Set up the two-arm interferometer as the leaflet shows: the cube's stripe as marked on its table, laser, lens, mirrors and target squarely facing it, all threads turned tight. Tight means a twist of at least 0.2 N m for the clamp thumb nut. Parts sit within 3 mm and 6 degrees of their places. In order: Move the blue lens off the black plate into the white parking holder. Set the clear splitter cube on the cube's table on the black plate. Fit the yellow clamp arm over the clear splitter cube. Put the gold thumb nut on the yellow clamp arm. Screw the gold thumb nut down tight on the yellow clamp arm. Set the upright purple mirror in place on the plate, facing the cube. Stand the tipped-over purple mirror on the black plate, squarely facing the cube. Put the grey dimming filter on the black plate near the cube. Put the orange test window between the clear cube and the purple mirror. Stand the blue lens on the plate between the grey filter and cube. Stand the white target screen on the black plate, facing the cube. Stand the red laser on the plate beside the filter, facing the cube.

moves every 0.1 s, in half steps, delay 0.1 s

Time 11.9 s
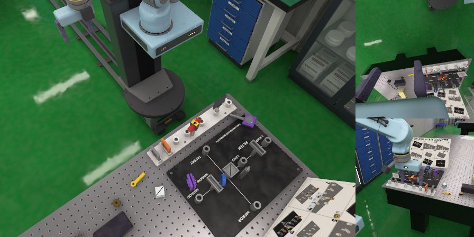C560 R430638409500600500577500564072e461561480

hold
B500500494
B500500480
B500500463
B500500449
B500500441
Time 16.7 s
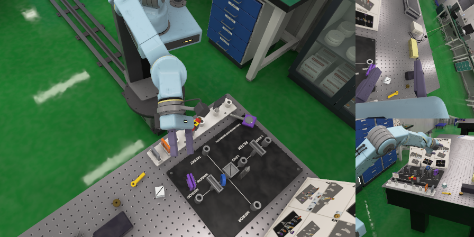C560 R504638303511540409443427462072e458599419

R557556509525534454500e535536471
R556558516525534458500e534536474
R552556523525532462500e531534477
R550552523525528467500e531532482
R546550525524526471500e529530482
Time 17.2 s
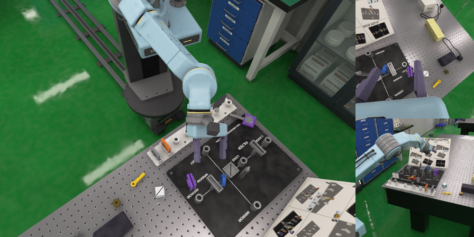C560 R519653307503558418409468474072e467609411

R543546527524524476500e528528485
R538542527521522479500e526524488
R533536525519518483500e521522488
R530532524516514486500e517518490
R524526520513512490500e516514493
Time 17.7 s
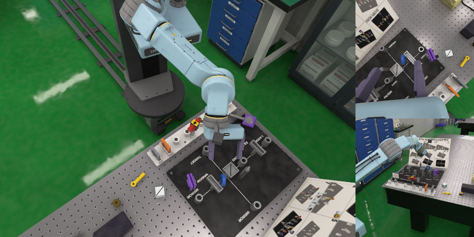C560 R530665314501573432401493491072e474616407

R518520516510510493500e514512496
R511512510509508496500
R507506506
R503502503
hold
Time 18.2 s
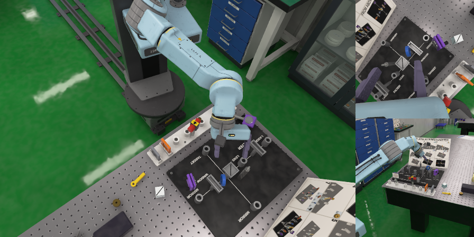C560 R535670317500579438400499499072e477619406

hold
R502514490499500498460
R506530480500500500460
R509550467500500500460
R513558461500500500464
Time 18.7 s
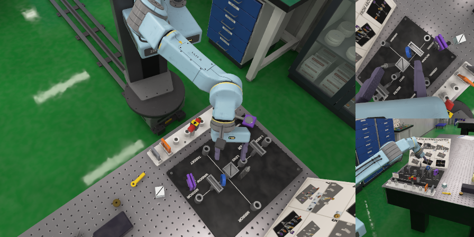C560 R535673315500579438400500499060e479622405

R510552465
R511538475
R504518489
R500506496
hold
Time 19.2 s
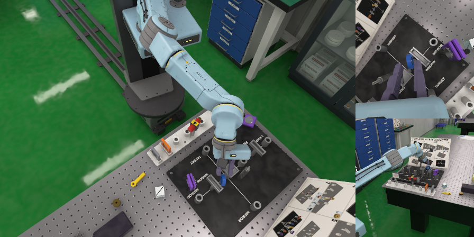C560 R538685308500579439400500499024e486634402

hold
R507510497
R513522494500502500500
R513532494
R507532492
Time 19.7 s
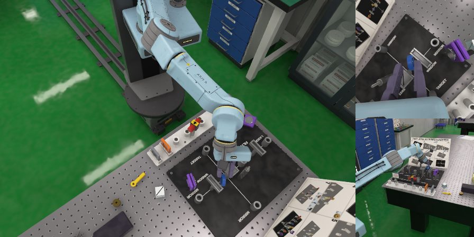C560 R539687307500579439400500500024e488636402

R503524492
R505516496500500500476
hold
R500502500
hold
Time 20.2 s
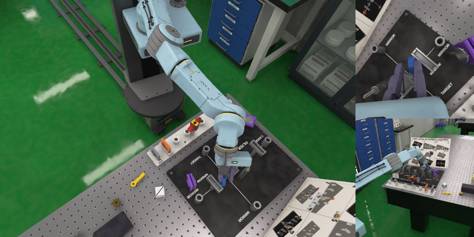C560 R541692306500579439400500500017e491641401

hold
hold
R500498500
R500484500
R499464498
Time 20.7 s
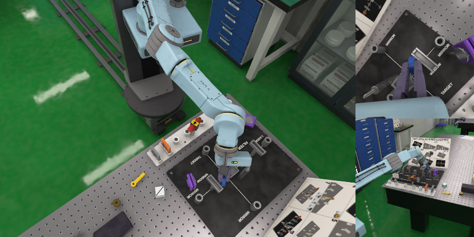C560 R540692306500579439400500500010e491641401

R500434500
R500412504
R495408522500496500500
R490420540500492500500e446430511
R484452558500490500500
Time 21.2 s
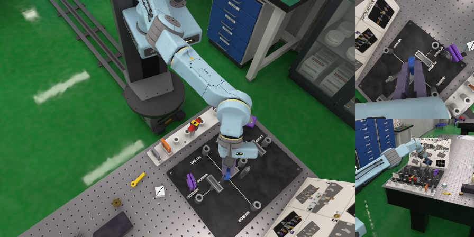C560 R540675308500579439400500499010e490631404

R484484567500488500500
R483500574500488500500
R481502583502486499500
R478502598502482499500e424442532
R475502606502480499500e425442538
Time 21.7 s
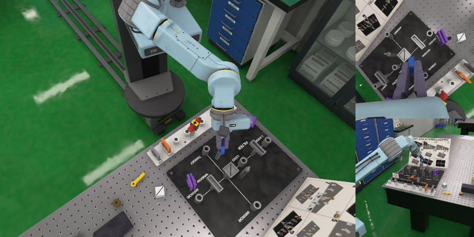C560 R536668326507578438401499488010e471613409

R473502611502480499500e432442544
R475502614501480502500e438444548
R474502613501482502500e443450548
R474504613502482499500e448454550
R475504614502480499500e449458552
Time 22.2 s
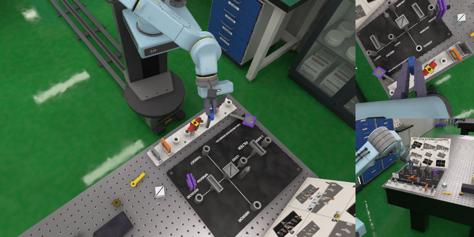C560 R529668355518578440405499470010e453597421

R479528589502484499500
R488560551502490499500
R496570521e491536471
R500554509e496536471
R500528504e499522483
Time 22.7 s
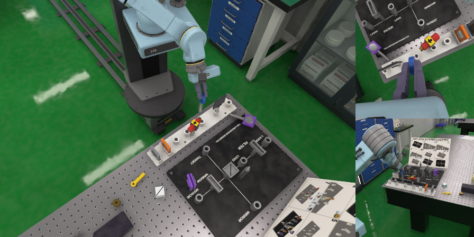C560 R525678374525579444409500459010e445596425

R501512502
hold
hold
R506502484
R513506470
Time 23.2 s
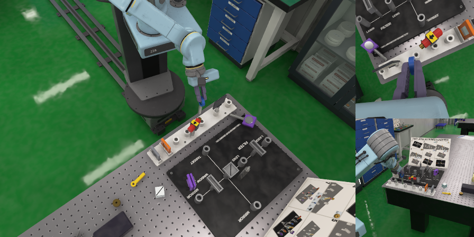C560 R525682375525579444409500459010e445599423

R514514467
R513518475498500501500
R507518486
R504516494
R500522500e496522486
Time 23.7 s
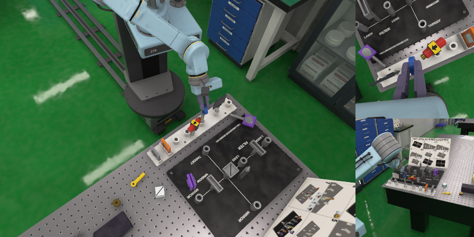C560 R528685368525578443409499459010e448603418

R500528500e495526485
R499526498e498522486
R498514501e499512492
R498508501
hold
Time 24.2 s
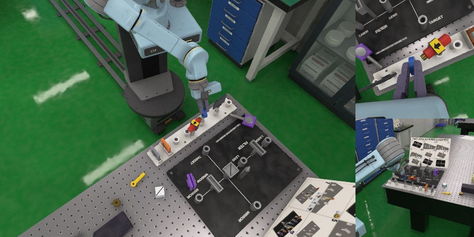C560 R528691368525578443409499459010e448608415

hold
R499500498501500502514
hold
hold
hold
